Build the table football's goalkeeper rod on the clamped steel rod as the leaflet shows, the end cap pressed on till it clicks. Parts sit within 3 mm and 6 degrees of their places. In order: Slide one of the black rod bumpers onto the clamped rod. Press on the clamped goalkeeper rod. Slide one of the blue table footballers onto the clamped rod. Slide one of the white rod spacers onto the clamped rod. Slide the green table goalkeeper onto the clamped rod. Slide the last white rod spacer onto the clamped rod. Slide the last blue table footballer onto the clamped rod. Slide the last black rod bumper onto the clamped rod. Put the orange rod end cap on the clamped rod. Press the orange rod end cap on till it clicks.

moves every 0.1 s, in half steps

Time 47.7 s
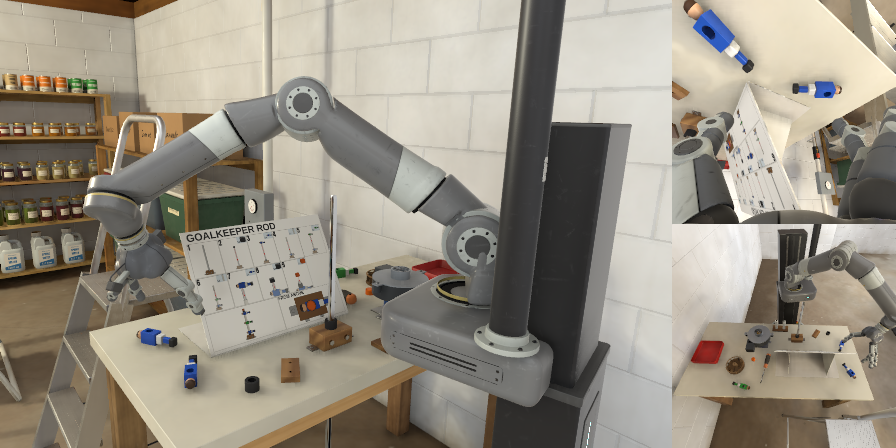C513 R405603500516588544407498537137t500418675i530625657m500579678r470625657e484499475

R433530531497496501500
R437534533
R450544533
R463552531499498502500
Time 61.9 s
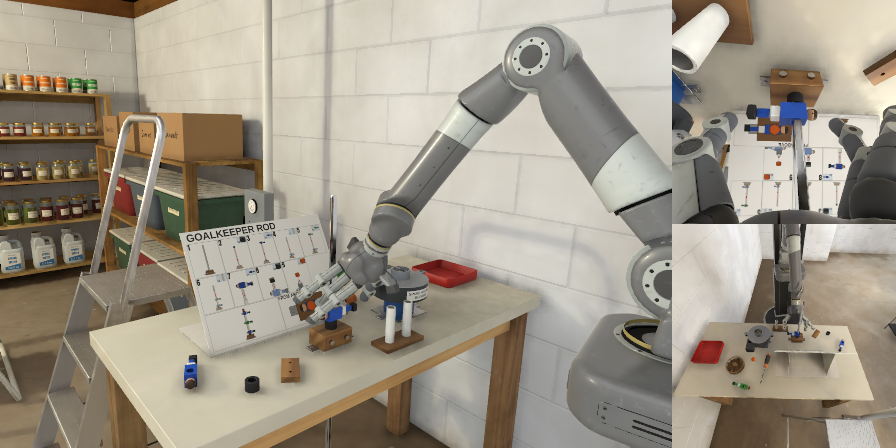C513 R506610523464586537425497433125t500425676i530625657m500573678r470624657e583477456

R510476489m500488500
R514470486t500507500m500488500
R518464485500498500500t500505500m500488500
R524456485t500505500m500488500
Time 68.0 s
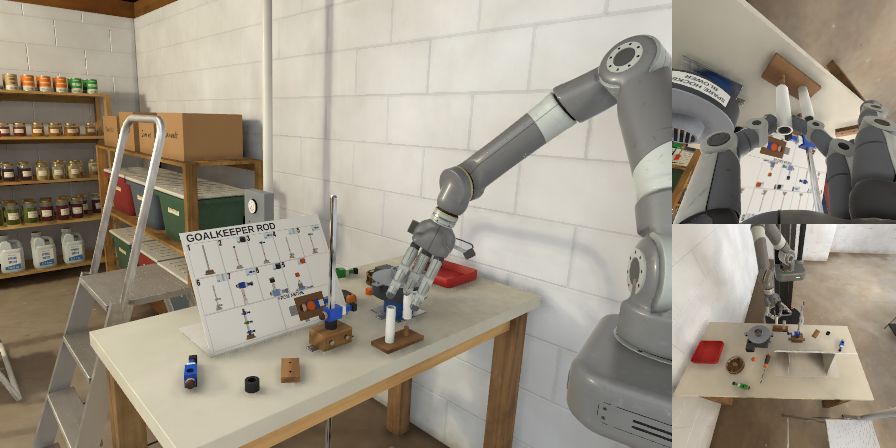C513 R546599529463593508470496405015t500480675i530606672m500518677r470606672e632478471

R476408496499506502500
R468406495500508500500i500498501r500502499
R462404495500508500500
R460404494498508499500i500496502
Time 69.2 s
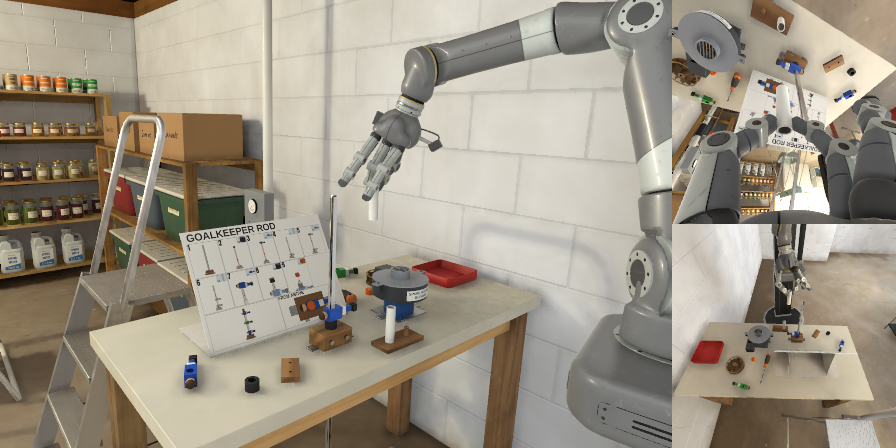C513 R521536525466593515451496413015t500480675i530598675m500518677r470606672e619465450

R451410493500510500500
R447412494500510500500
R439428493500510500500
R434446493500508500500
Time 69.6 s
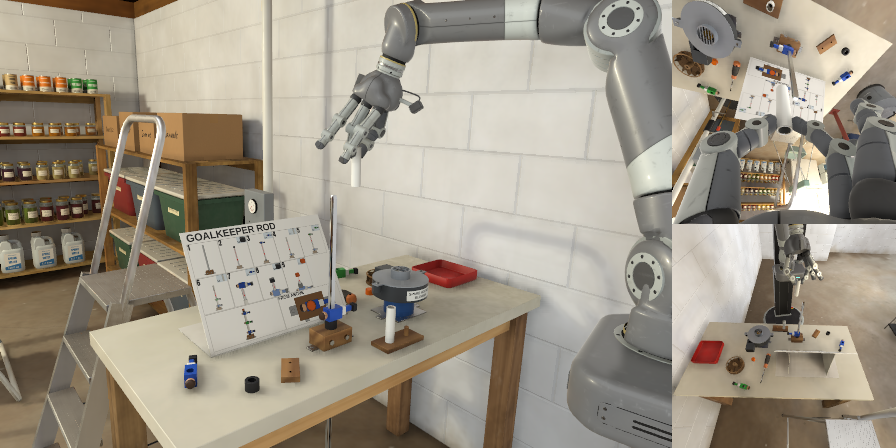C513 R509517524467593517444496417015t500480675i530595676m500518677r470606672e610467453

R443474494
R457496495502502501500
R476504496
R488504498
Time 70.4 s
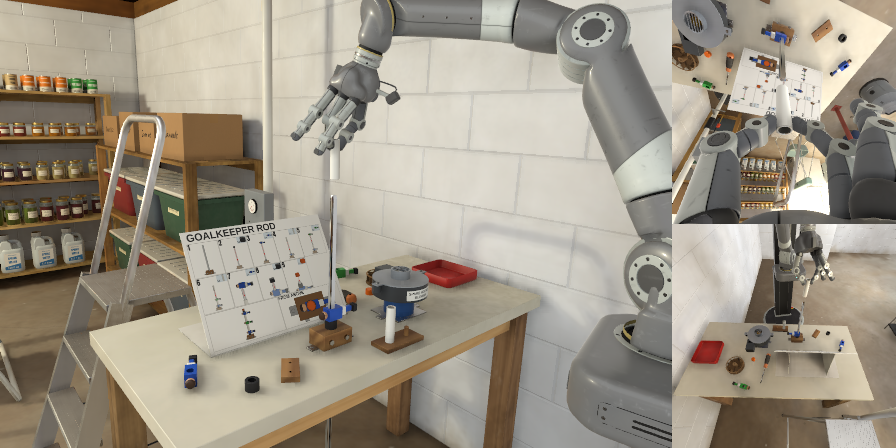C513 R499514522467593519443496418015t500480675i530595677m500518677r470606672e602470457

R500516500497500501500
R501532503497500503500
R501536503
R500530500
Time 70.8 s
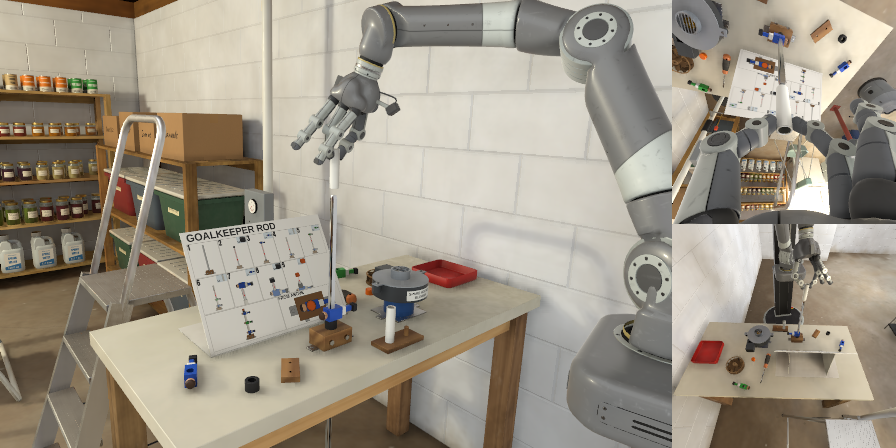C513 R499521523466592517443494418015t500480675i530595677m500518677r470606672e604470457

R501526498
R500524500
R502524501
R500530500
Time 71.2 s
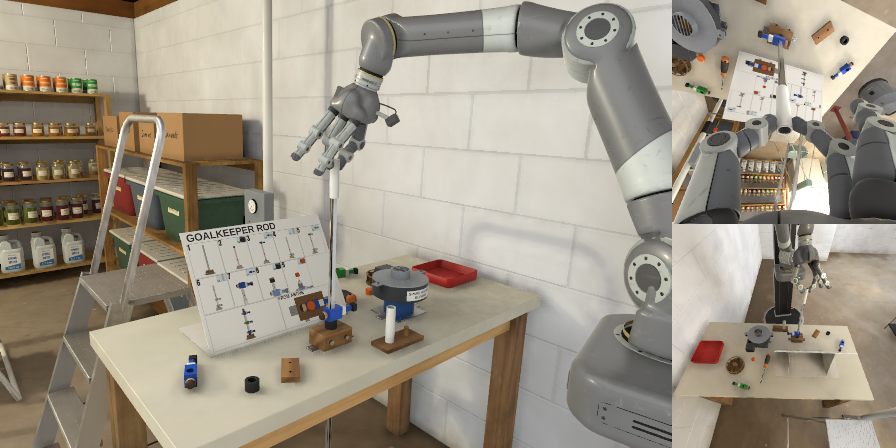C513 R499526523466592518443494418015t500480675i530595677m500518677r470606672e605470457

R500550500
R500572500501500503500
R503592499504500508500e524498504
R503602499509500512500e528496504
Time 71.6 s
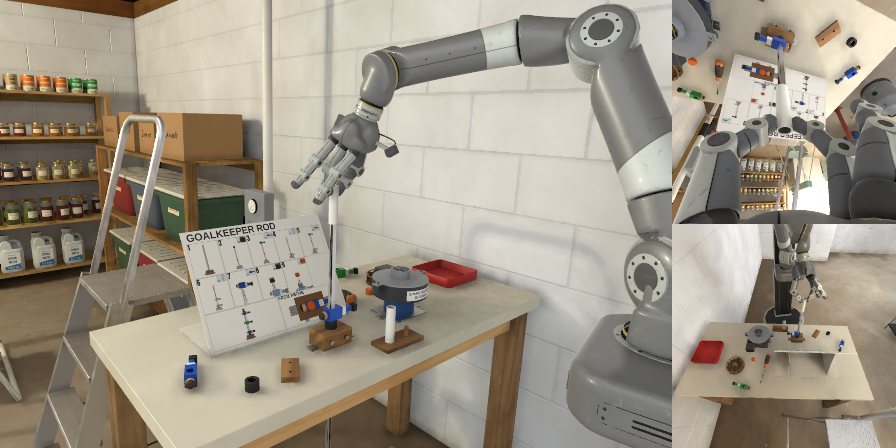C513 R499544523463591519443494418015t500480675i530595677m500518677r470606672e608470458

R503606499508500513500
R501606496508500513500
R501606498507502511500
R501606498505500508500
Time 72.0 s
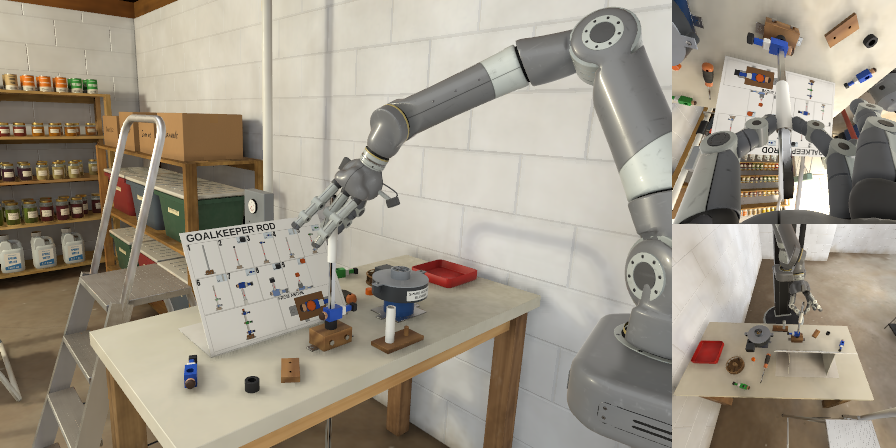C513 R499567523456586524442493419015t500480675i530595677m500518677r470606672e610471460

R501606498
R501604498502500501500
R499588497
R499570497
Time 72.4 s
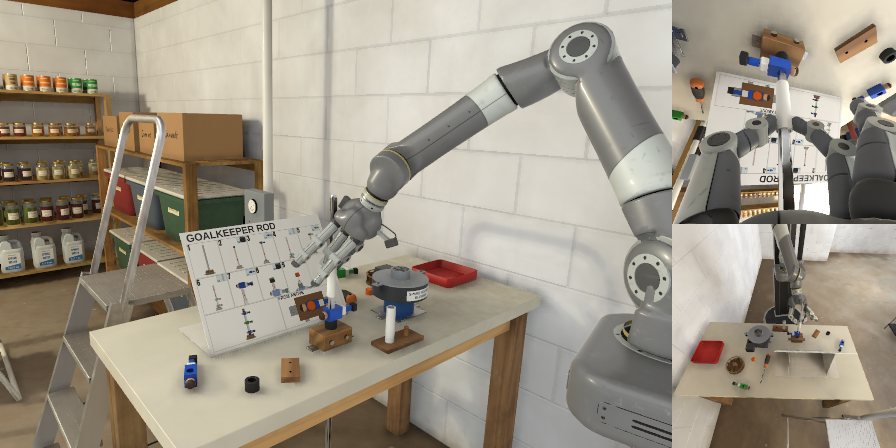C513 R499588523455586525443494418015t500480675i530595677m500518677r470606672e605475466

R501550498
R501532498
R501514498
hold
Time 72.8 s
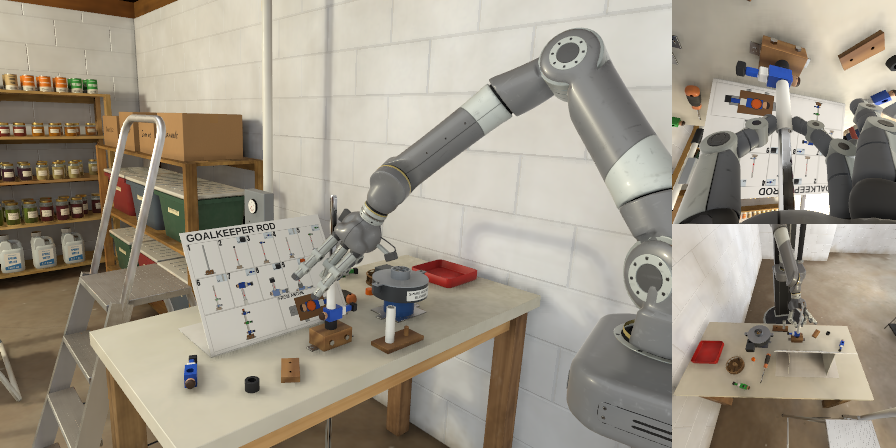C513 R499594523455586525443494418015t500480675i530595677m500518677r470606672e602477468

hold
Rt500510496m500483493r500501499
R499498497t500499500m500499500r500501500
R498496499t500499500m500501500r500501500
R500494500t500498500m500503500
R500494500t500497500m500503500
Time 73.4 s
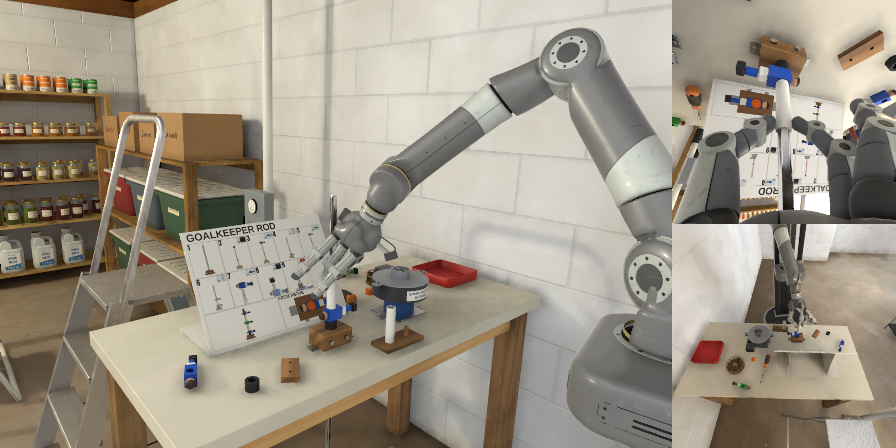C513 R499593523455586525443494418020t500477675i530595677m500520678r470607671e602477468

R500494500t500492500i500508496m500508500r500505497
R501492498t500483500i500517491m500516500r500512491
R505488498t500477500i500518489m500523500r500509493
R512480496t500473500i500515490m500527500r500509493
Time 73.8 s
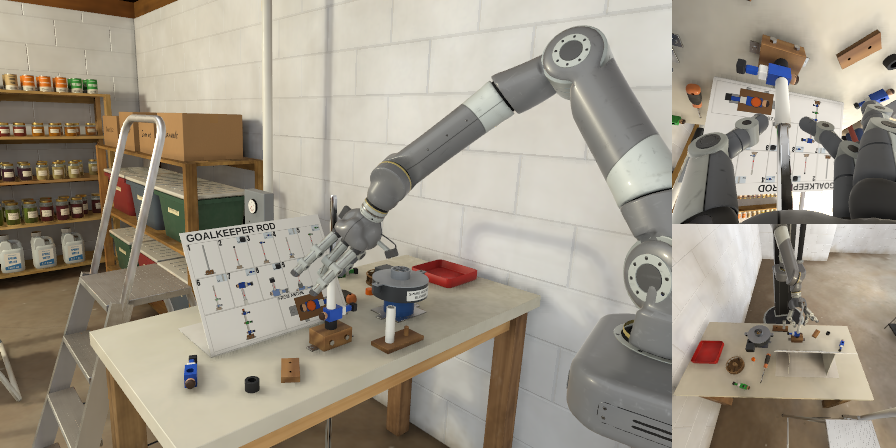C513 R499591522455586525443494418050t500463675i530609669m500535678r470614666e603476467

R519472494t500471500i500511491m500528500r500509492
R527462489t500474500i500511491m500528500r500508493
R536456489500502500500t500473500m500526500
R547458494
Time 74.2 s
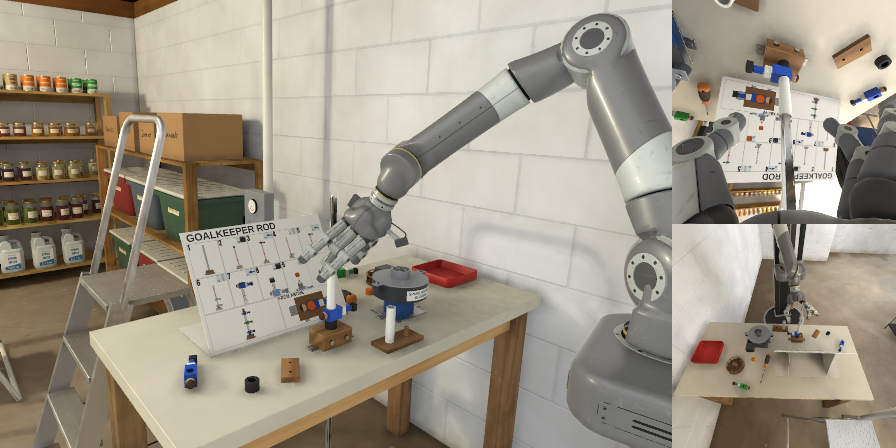C513 R505583520455585526442494419116t500431676i530623659m500570678r470623658e610472462

R556466499500504500500t500488500r500502499
R562478512499506497500t500494500i500501499
R562490522499506497500t500496500
R559498532499506497500m500501500
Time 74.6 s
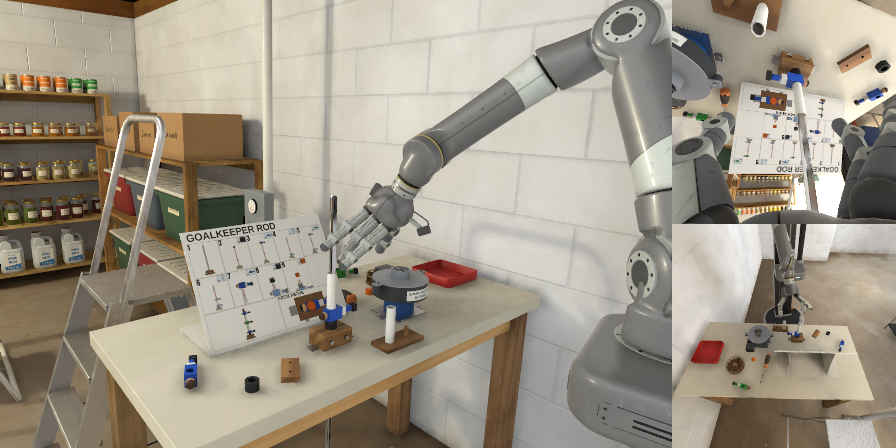C513 R518578522457586528439495421136t500420676i530624657m500578678r470625657e619468456

R558500540501506498500t500499500
R552502544500508500500
R548504549498510499500
R542506555499510497500
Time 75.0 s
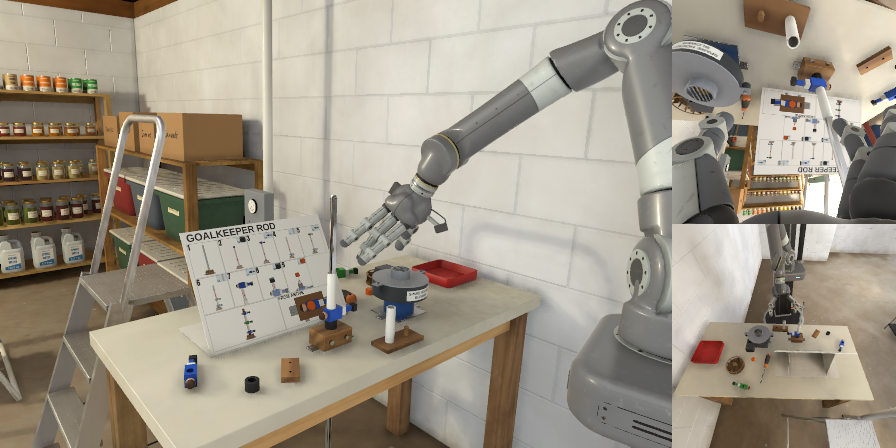C513 R530578532459586530434495425138t500418676i530624657m500579678r470625657e624468458

R537508558501510498500
R531510560501510498500
R528510563501512498500
R524510564501512498500
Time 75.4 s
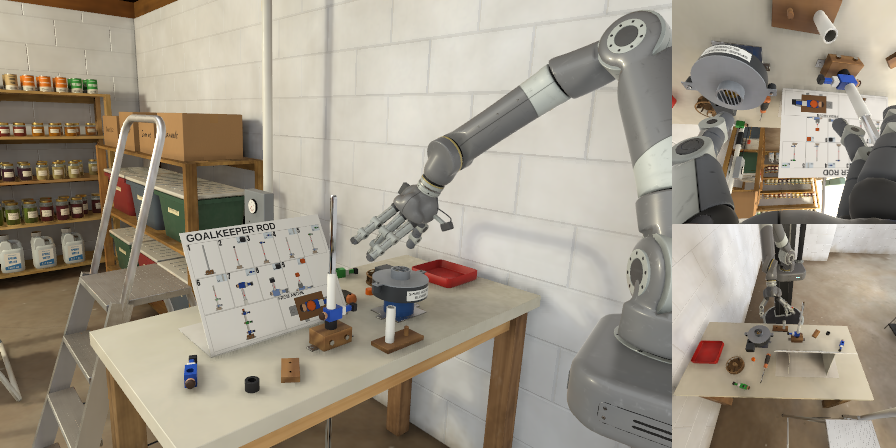C513 R538581546463587533429495430138t500418676i530624657m500579678r470625657e625471463

R520510562501512498500
R519510564501512498500
R519512566501512498500
R519510566501512498500
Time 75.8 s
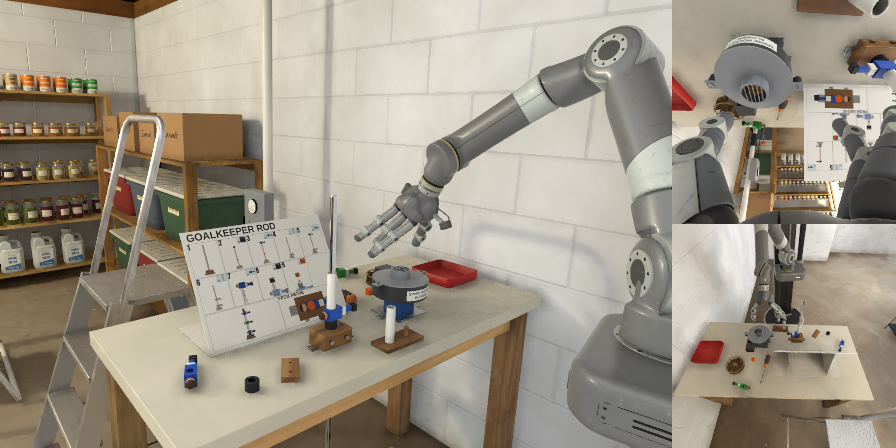C513 R542583560467587536423496437138t500418676i530624657m500579678r470625657e623476470

R517510564500512500500
R517510566500512500500
R517512566501512498500
R517512566503512499500
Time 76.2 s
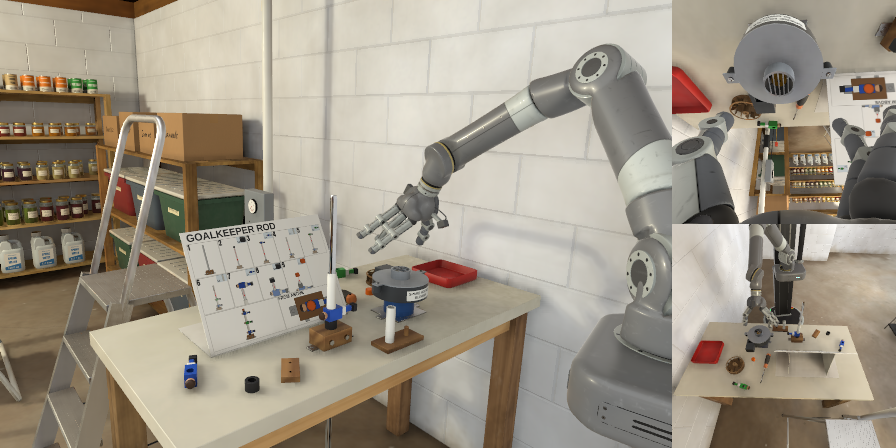C513 R546586575471588538417496444138t500418676i530624657m500579678r470625657e621483478

R517512566503512499500
R519512566501512498500
R517514564501510498500
R517516564501510498500
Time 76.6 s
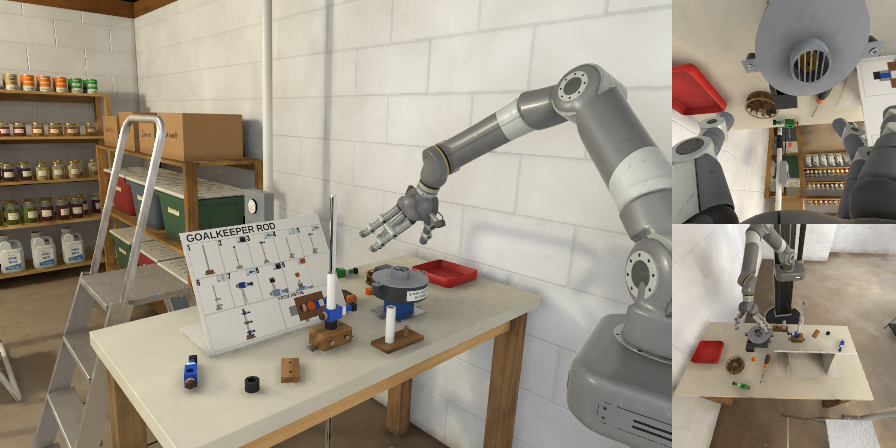C513 R550588589475588540413497451138t500418676i530624657m500579678r470625657e618491485

R520518562500510500500
R518520557500508500500
R518522549503508499500
R517520536
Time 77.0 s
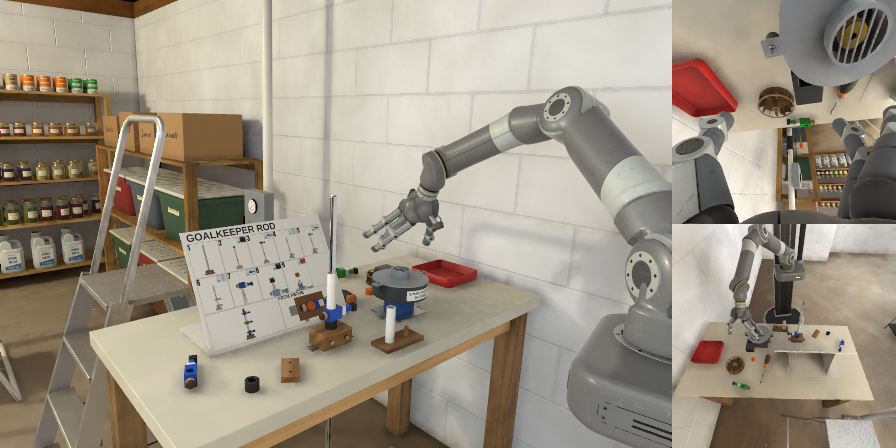C513 R554593602478588541410498457138t500418676i530624657m500579678r470625657e615500492

R513518524500502500500
R509512516
R505510510
R502506505
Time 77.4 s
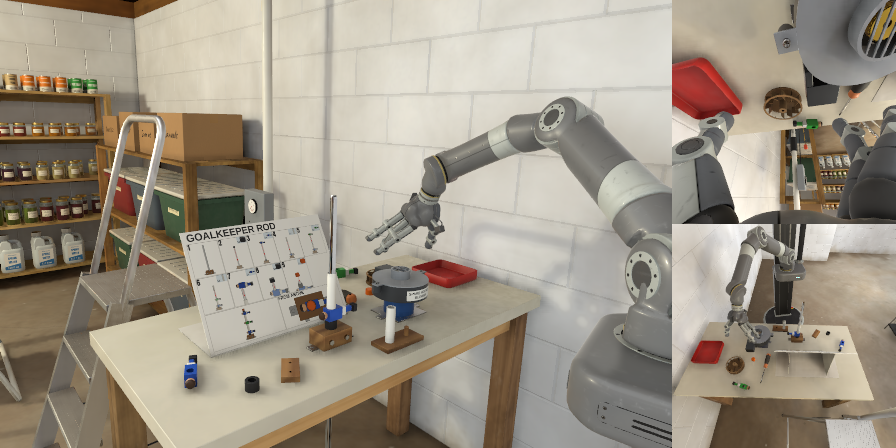C513 R556596606479589541409498458138t500418676i530624657m500579678r470625657e615504495

R501504503
hold
R500500500
hold
hold
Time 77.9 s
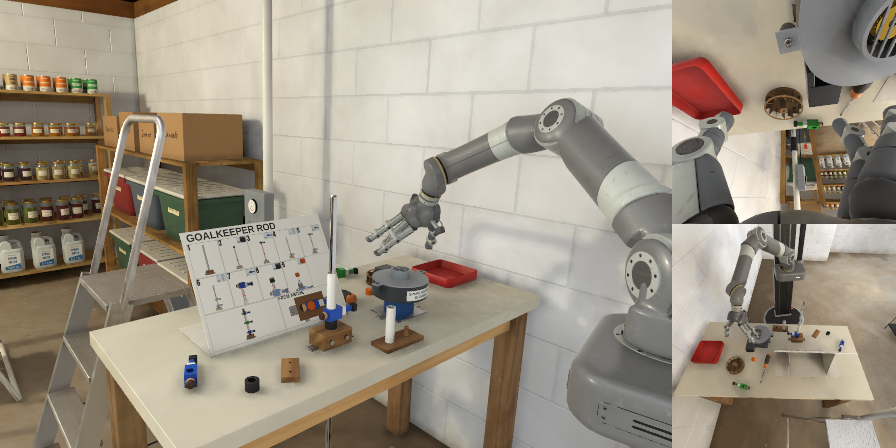C513 R556597607479588542409498458138t500418676i530624657m500579678r470625657e615505495

B503500500
B512500500
B525500500
B538500501
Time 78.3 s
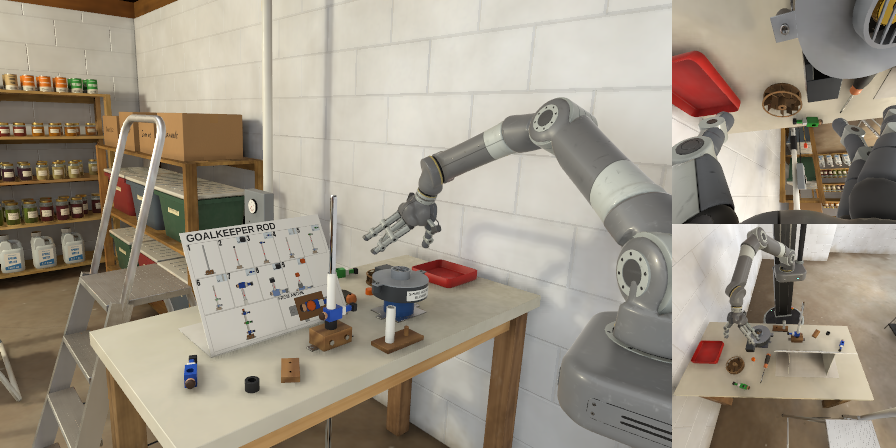C513 R553596610478588542409498458138t500418676i530624657m500579678r470625657e611505498

B548500501
B555500501
B559500501
B561500501
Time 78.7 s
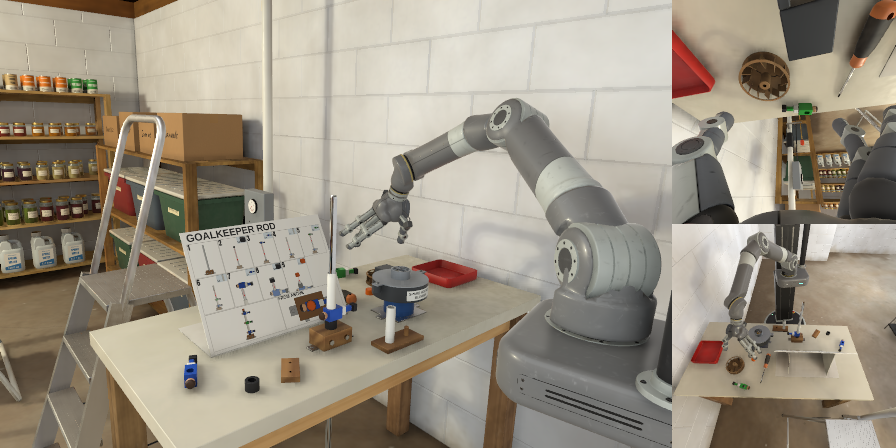C513 R533597624479588542409498458138t500418676i530624657m500579678r470625657e593505513

B561500500
B556500500
B549500500
B539500500
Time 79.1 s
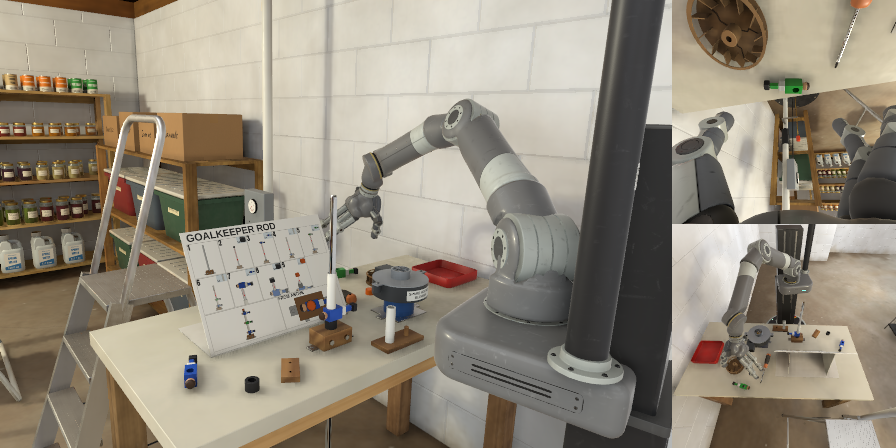C513 R514597640479589541409498458138t500418676i530624657m500579678r470625657e573505528

B528500500
B515500501
hold
hold
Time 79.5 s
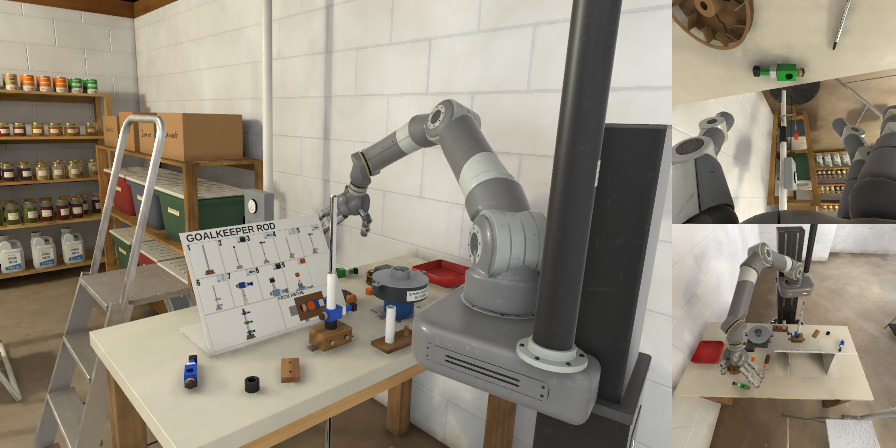C513 R507597645479589541409498458138t500418676i530624657m500579678r470625657e567505533

hold
hold
hold
hold
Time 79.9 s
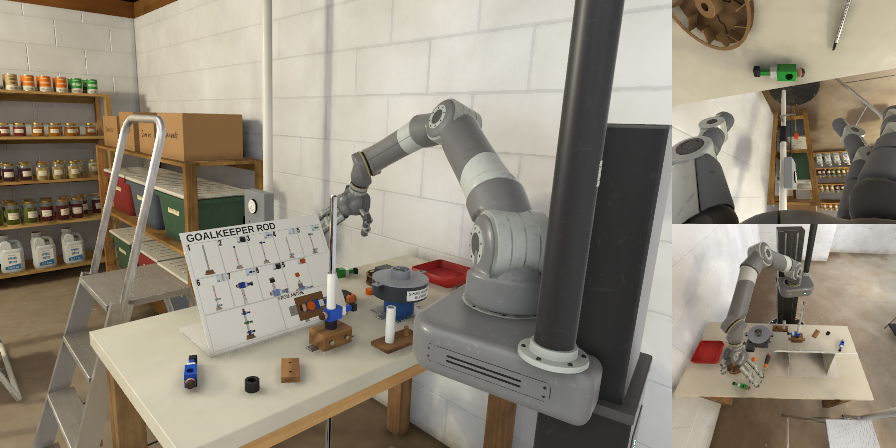C513 R507597644479588541409498458138t500418676i530624657m500579678r470625657e567505533

R510518495
R519540490
R517562487500502500500
R510574489
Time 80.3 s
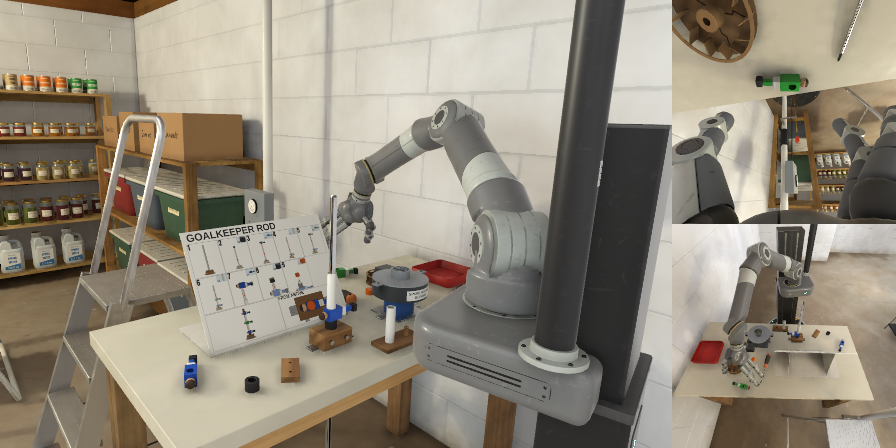C513 R510605643479588542409498458138t500418676i530624657m500579678r470625657e569506534

R501576496
R496566505
R497548508
R496530505
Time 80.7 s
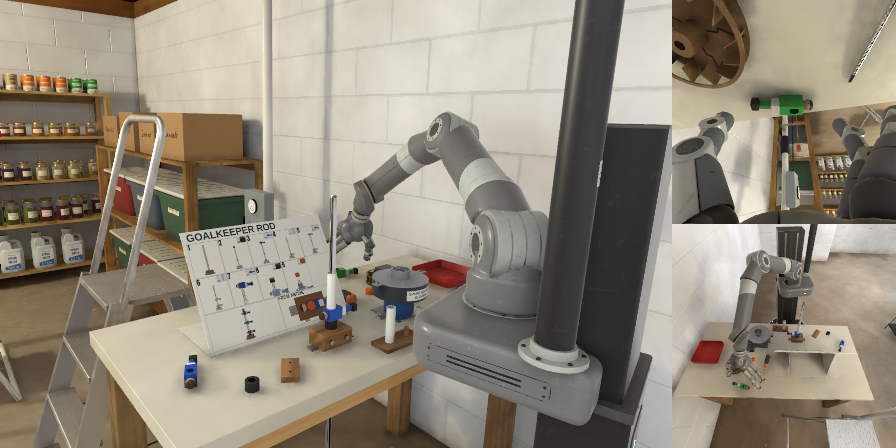C513 R510619643479589541409498459138t500418676i530624657m500579678r470625657e567513537

R497516503
R497510503
hold
hold
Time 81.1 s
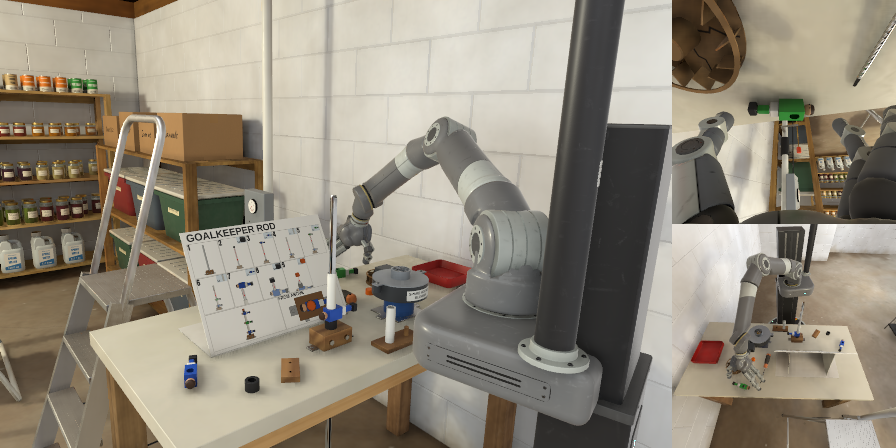C513 R510622644479588542409498458138t500418676i530624657m500579678r470625657e566515538

hold
hold
R498510506500498500500t500505500m500496500
R496520511m500495500
R495530515t500505500
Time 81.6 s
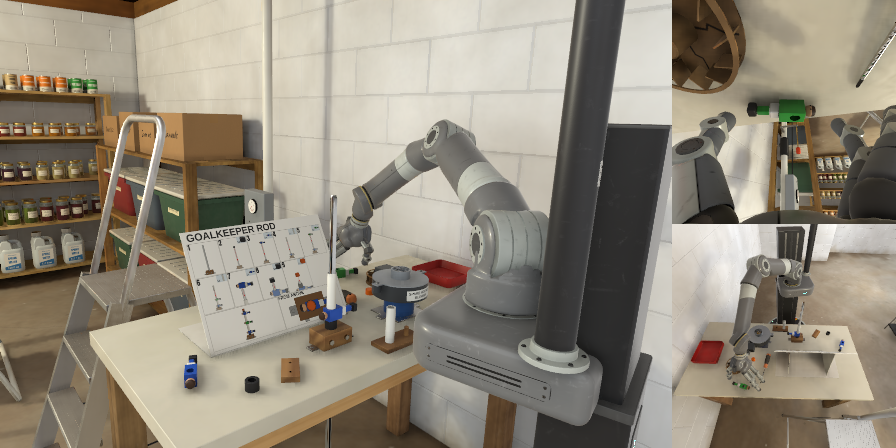C513 R509624645479589541409498458131t500422676i530624657m500576678r470625657e566517539

R492532516m500497500
R493530514t500499500m500499500
R496524511t500503501i500498502m500490501r500498501
R498514506t500501500i500501500m500499500r500499500
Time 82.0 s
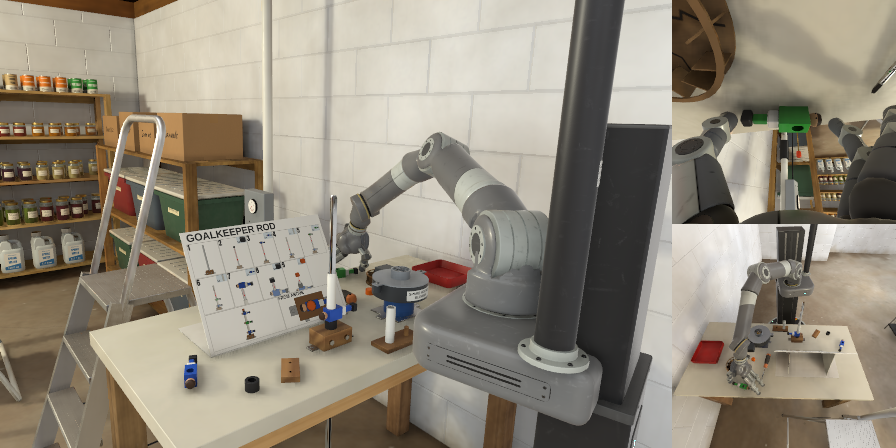C513 R508631648479589541409498458125t500423676i530624657m500572678r470624658e564525542

R497506503t500505501i500499501m500492501r500499501
R497504501t500500499i500500499m500504499r500502499
hold
Ri500504496
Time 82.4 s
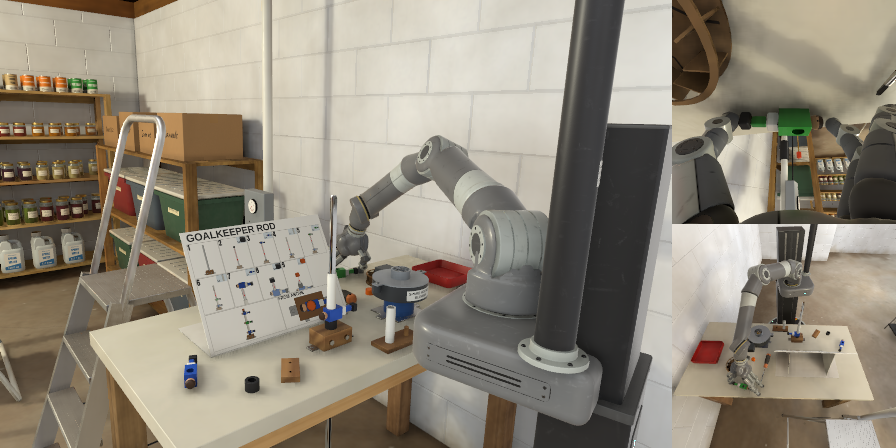C513 R508632649479588541409498458122t500426676i530620661m500571678r470625657e563526542

Ri500505496
Rt500505500m500495500
R500500500500498500500t500507500
Rt500505500m500494500
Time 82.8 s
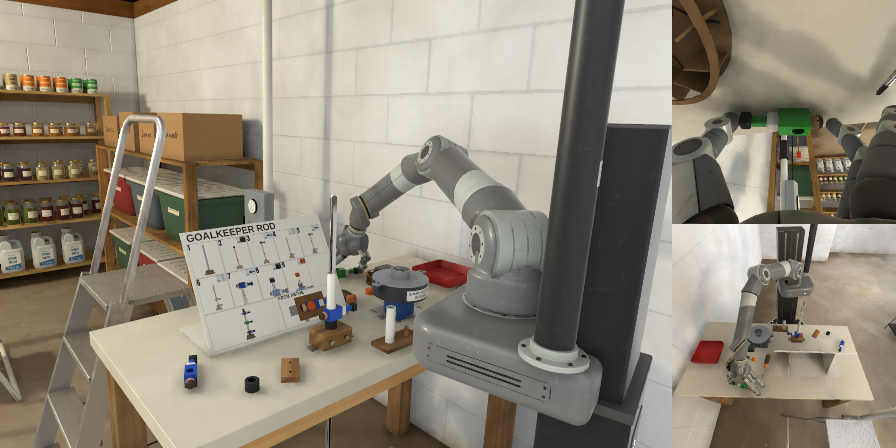C513 R507632649478588541410498457117t500428676i530624657m500569678r470624658e564526542

Rm500494500
Rt500501500m500495500
Rt500502500
Rt500503501i500499501m500493501
Rt500513501i500496503m500478500r500497502
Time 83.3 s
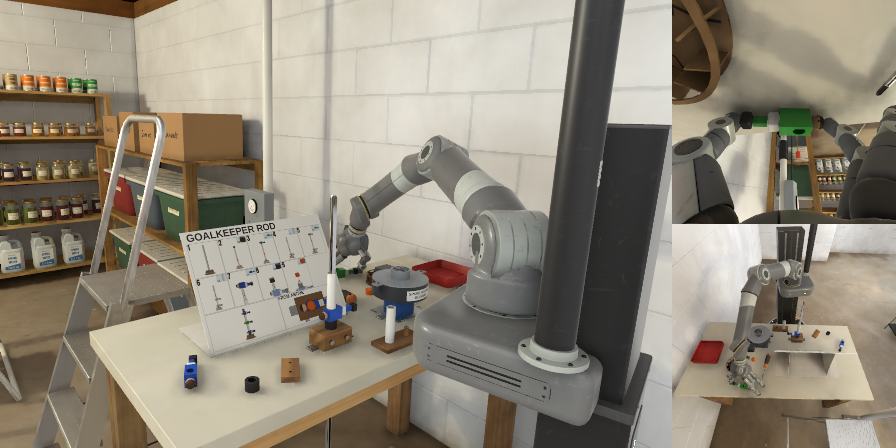C513 R508632649478588541410498457110t500431676i530625657m500563678r470624658e564526542

Rt500522501i500492506m500464498r500493506
Rt500523501i500493506m500465497r500491507
R500496500t500523500i500492506m500467497r500493506
R500480500t500520500i500492506m500472498r500495504
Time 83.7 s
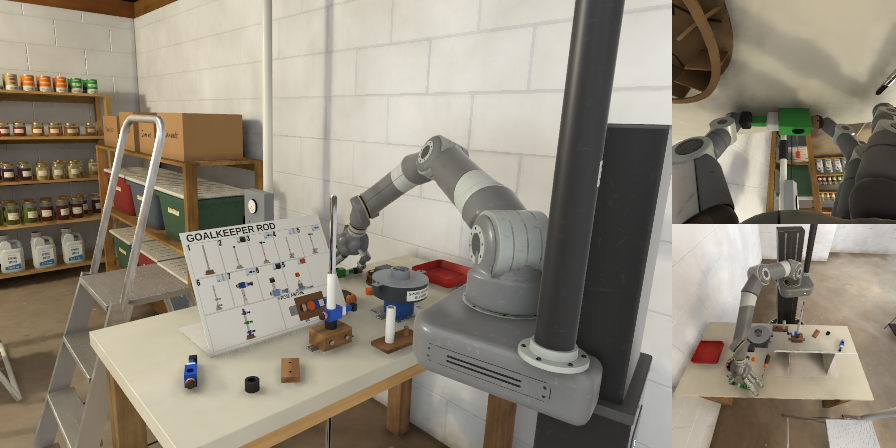C513 R508631649478588541410498457107t500432676i530615665m500561678r470611668e564526542

R499460497t500517500i500492506m500475498r500497502
R493436489t500514500i500492505m500479499
R486418480t500512501i500492505m500482500r500497502
R479406471t500510501i500493504m500484500r500497502
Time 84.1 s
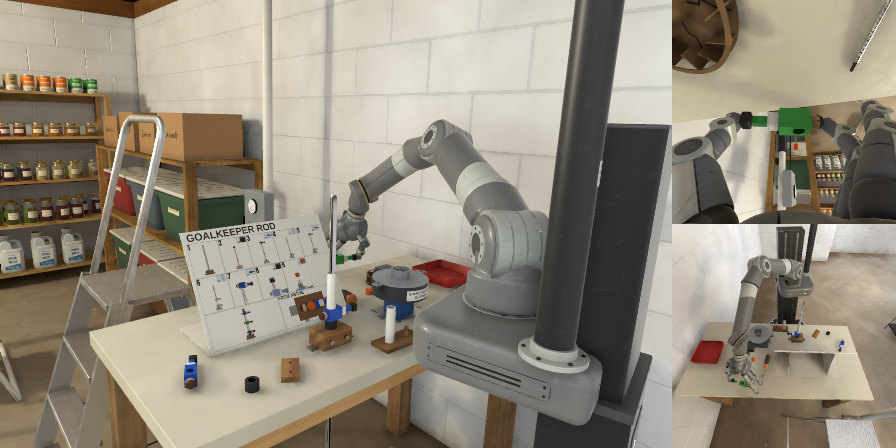C513 R505616646478588542410498457107t500432676i530605671m500562678r470608670e564516539

R473406463500498500500t500509501i500493504m500486500
R468408459t500508501i500494503m500487500
R469410457498498499500
R468410454498498499500i500496501
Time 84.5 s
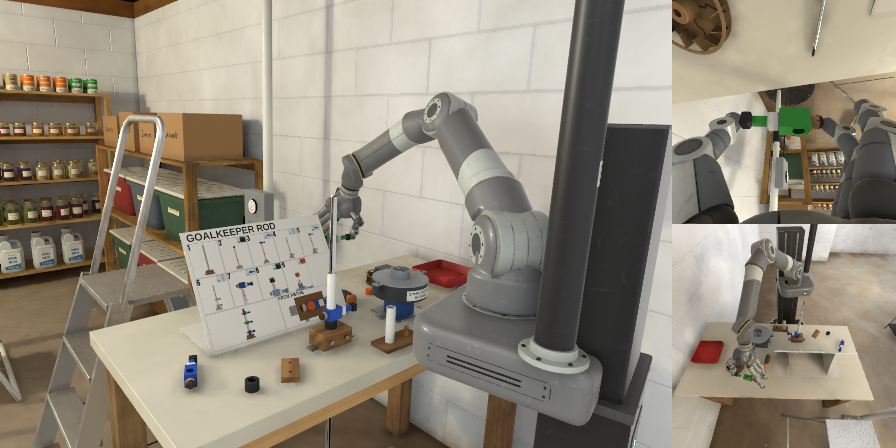C513 R499595637478588541410498455108t500431676i530599675m500562678r470607671e563501530

R470412453i500496501
R469412451500498500500t500510501i500497501m500485500
R470414449498496499500t500515501i500501500m500478499r500501499
R471416445498496499500t500524500i500502499m500466497
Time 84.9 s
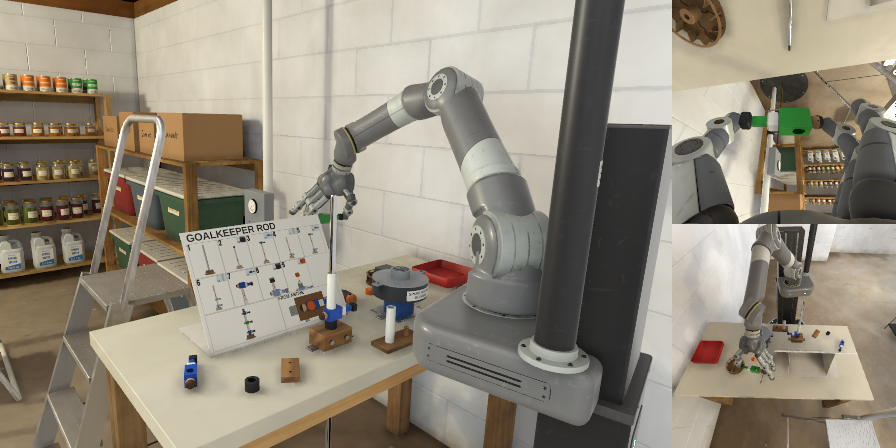C513 R492576625477588541411498454107t500431676i530596675m500562678r470607671e563489521

R473420439500496500500t500527500i500501500m500460495r500500499e508454454
R475422434500496500500t500528500i500499500r500497502e509452450
R481426429498496499500i500498501m500460495r500494503
R480432425498494499500r500494503
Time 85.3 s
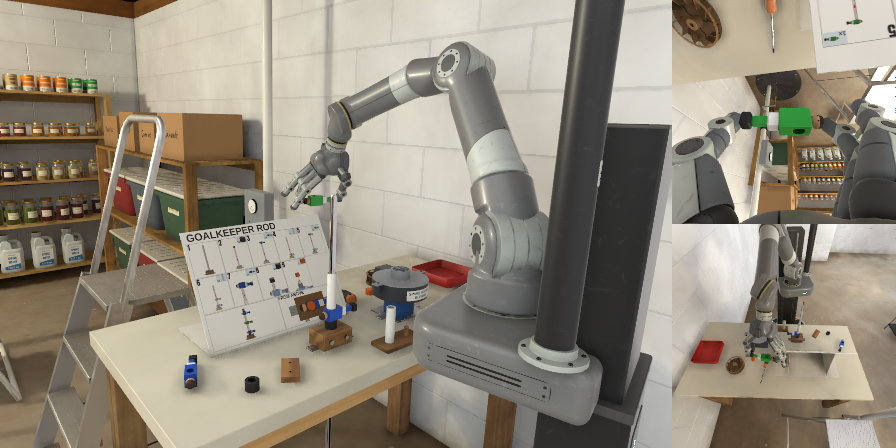C513 R487559610476588540413498451106t500432676i530596676m500561678r470603673e564477509

R482438419498494499500r500496502
R486442414498494499500r500496502
R489448411498494499500
R490452409498492499500
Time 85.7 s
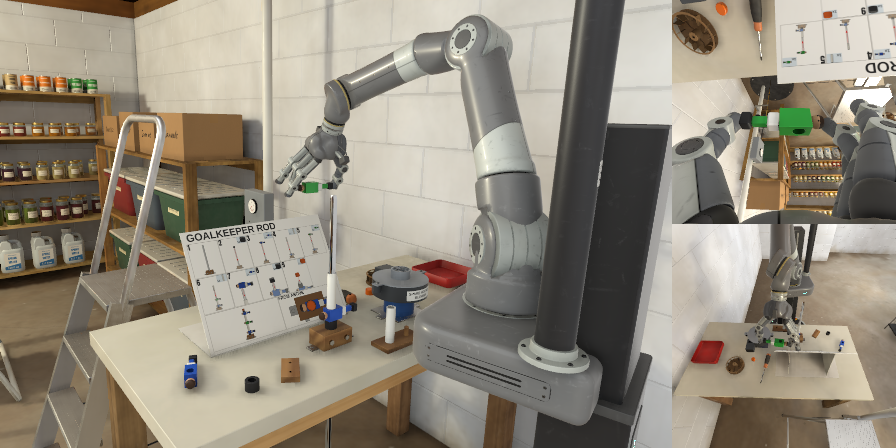C513 R484547591474588539415498447106t500432676i530595676m500562678r470598675e566468494

R491454407499492502500r500497501
R491456406499494502500
R490458405498494499500
R490460405498492499500
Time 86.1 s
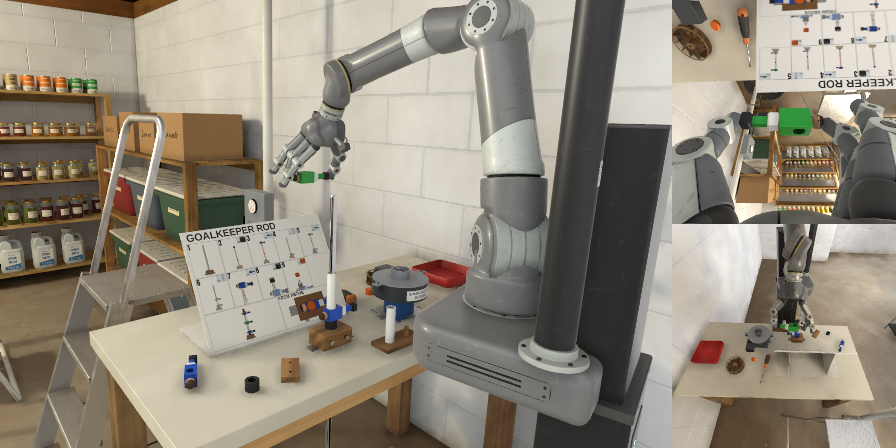C513 R482538570471588538418498442106t500432676i530595676m500562678r470595676e568460475

R490464405498492499500
R489474407498494499500
R486484414498496499500
R488496434
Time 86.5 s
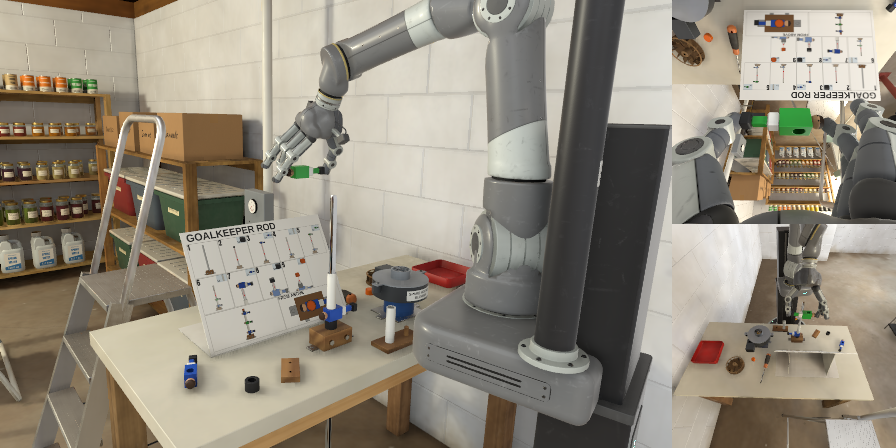C513 R479533550470588537421498439106t500432676i530595676m500562678r470595676e569457457

R490504456498498499500
R494506476
R496504488
hold
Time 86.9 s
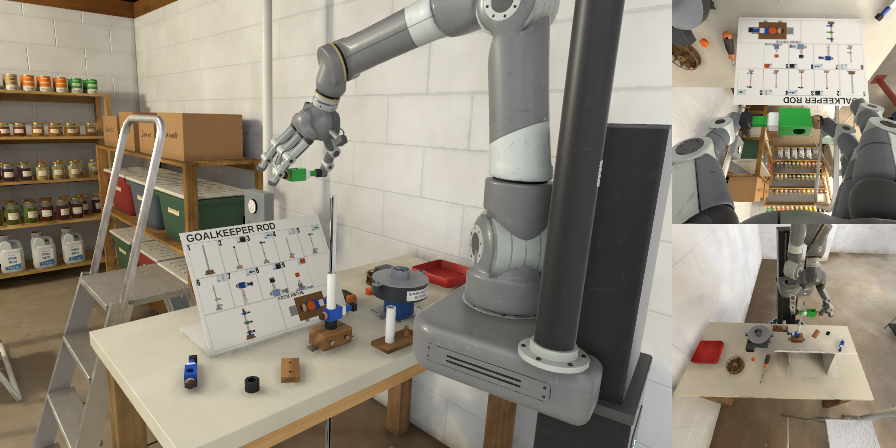C513 R478534545470588536421498439106t500432676i530595676m500562678r470595676e568457452

hold
hold
B496500500
B484500500
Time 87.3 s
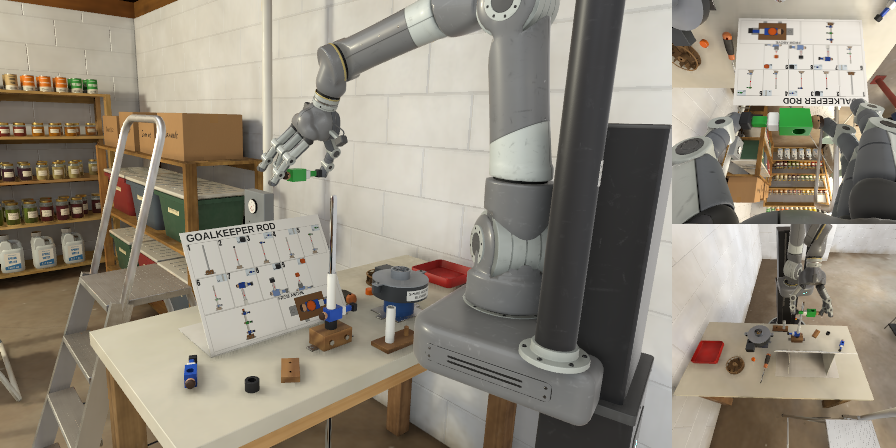C513 R479534545470588536421498438106t500432676i530595676m500562678r470595676e569457452

B468500500
B455500501
B449500501
B450500501
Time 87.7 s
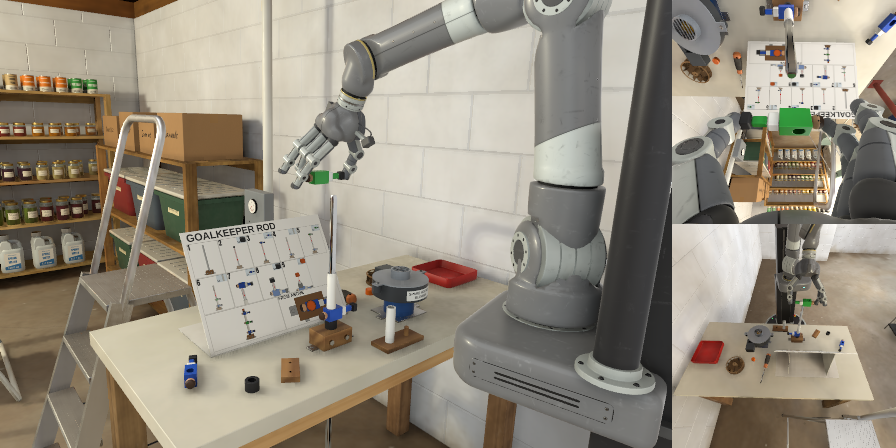C513 R495534532470588536421498438106t500432676i530595676m500562678r470595676e583457441

B458500500
B470500500
B487500500
hold
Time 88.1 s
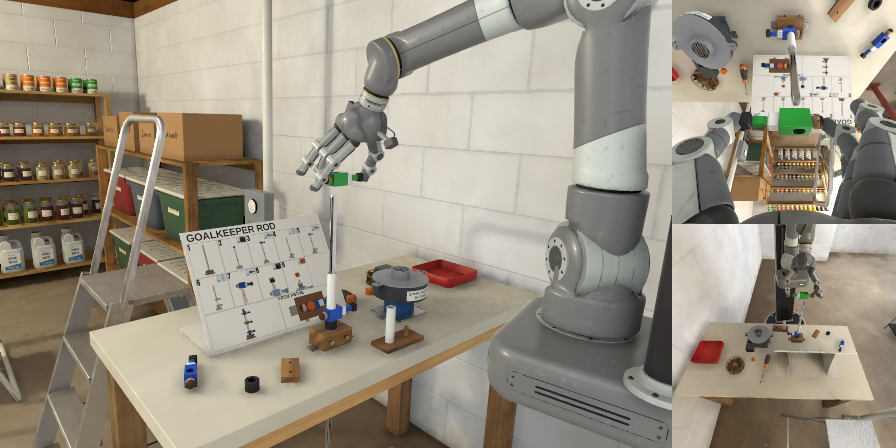C513 R503533525469588536421498438106t500432676i530595676m500562678r470595676e593457432

hold
hold
hold
hold
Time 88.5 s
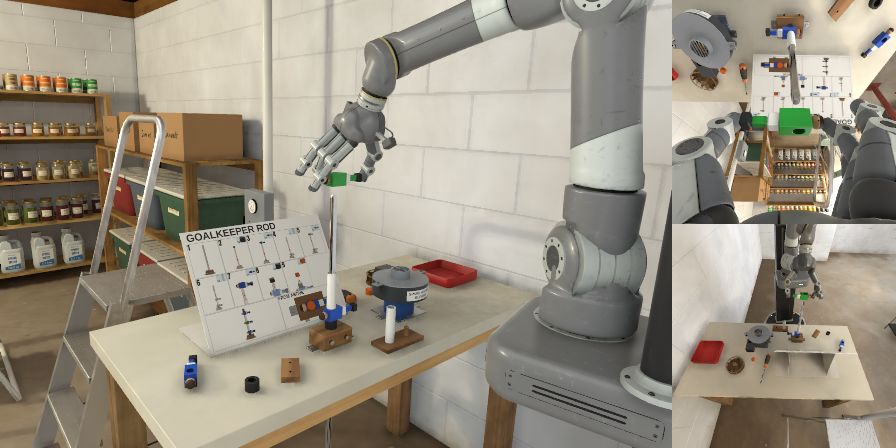C513 R503534525470588536421498438106t500432676i530595676m500562678r470595676e593457432

hold
hold
hold
hold
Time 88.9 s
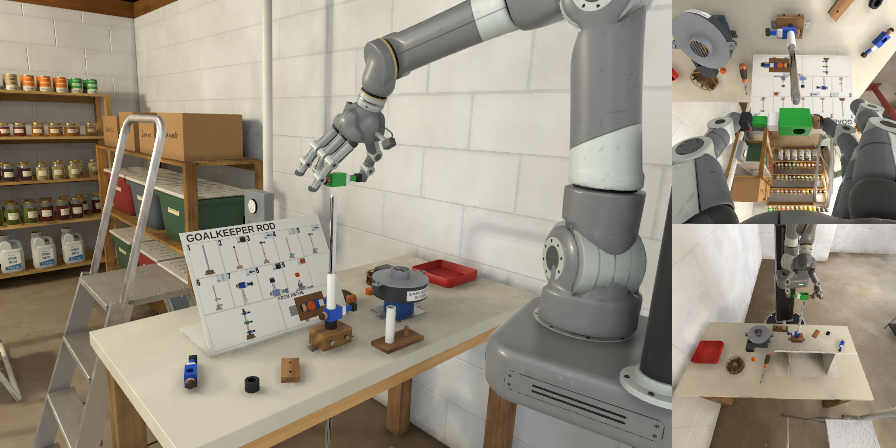C513 R502534526470588536421498438106t500432676i530595676m500562678r470595676e593457432

R502512501497498501500
R502522501
R501524503499498502500
R500522500
